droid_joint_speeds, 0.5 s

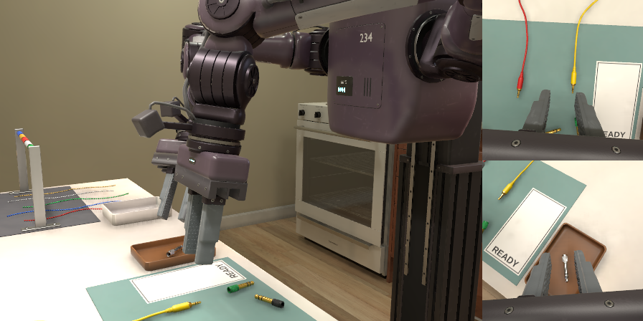R joints 95 17 -101 95 -51 -15 -60, 542 91 72, 39 39 -83, 71 -71 0, 28. L joints 113 48 -118 93 -72 6 -41, 562 287 85, 18 3 -98, 9 -100 -2, 30. Torso joints 661. Camera 720 808 298, -37 -91 -19, -93 38 0

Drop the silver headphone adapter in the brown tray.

[0.28, 0.06, 0.19, 0.34, -0.60, 0.21, 0.45, 0.72, 0.27, 0.54, 0.04, 0.67, -0.05, -0.46, 0.08, 0.73, -0.001]
